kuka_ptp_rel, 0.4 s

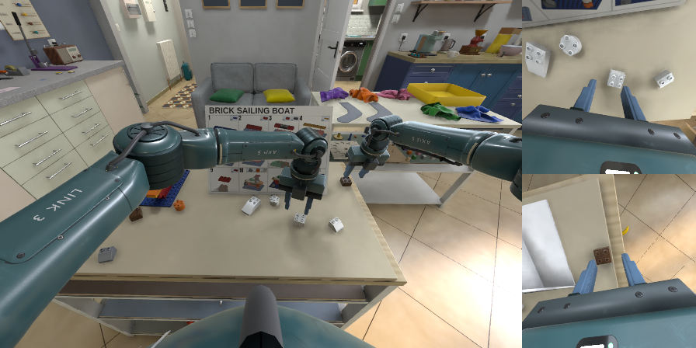R joints 91 40 -107 59 -85 64 -161, 631 -336 67, 22 2 -97, 2 -100 -1, 45. L joints 90 -8 -102 63 -84 80 50, 470 -105 77, -1 0 -100, -35 -94 0, 45. Torso joints 345. Base. Head 0 40. Camera 114 0 503, 76 0 -64, 0 -100 0

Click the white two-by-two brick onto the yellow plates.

R: PTP_REL {A1 -0.03, A2 0.04, A3 0.02, A4 -0.01, A5 0.03, A6 -0.03, A7 -0.06}
L: PTP_REL {A1 -1.41, A2 -2.51, A3 -0.60, A4 -2.77, A5 -0.51, A6 -0.74, A7 -0.34}
